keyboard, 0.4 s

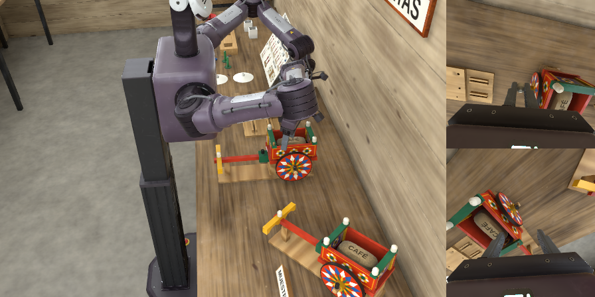R 181 930 1209, -12 99 6, -44 0 -90, 70. L 259 959 1430, 0 100 0, 16 0 -99, 15. Base. Camera 1153, -3 62 78, 100 5 0

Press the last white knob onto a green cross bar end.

R> d32 f2 s99 k3 l5 x1 L> a55 r21 s83 q11 x15
